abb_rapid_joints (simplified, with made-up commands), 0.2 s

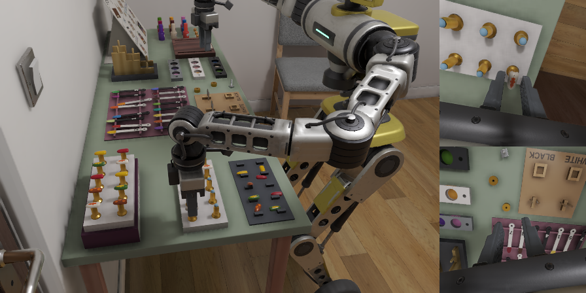R joints 105 79 -92 116 -82 100 -157, 360 -350 183, 0 0 -100, -26 97 0, 27. L joints 77 44 -79 73 80 -90 25, 535 294 58, 0 1 -100, 7 100 1, 24. Torso joints 366. Base. Camera 627 886 636, -21 -79 -57, -97 25 1
T_ROB_R: MoveAbsJ [105.4,78.7,-92.5,116.4,-81.7,99.8,-156.6], v10, fine, tool0;
T_ROB_R: g_MoveTo 27.4;
T_ROB_L: MoveAbsJ [77.2,43.7,-78.7,73.3,80.3,-89.9,24.6], v10, fine, tool0;
T_ROB_L: g_MoveTo 24.1;
Set_torso [365.7];
Set_base [0.0,0.0,0.0];

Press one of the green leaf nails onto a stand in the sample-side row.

T_ROB_R: MoveAbsJ [105.4,78.7,-92.5,116.4,-81.7,99.7,-156.6], v10, fine, tool0;
T_ROB_L: MoveAbsJ [79.4,46.1,-80.0,78.1,82.2,-91.1,27.7], v100, fine, tool0;
T_ROB_L: g_MoveTo 27.1;
Set_base [0.2,0.0,0.0];
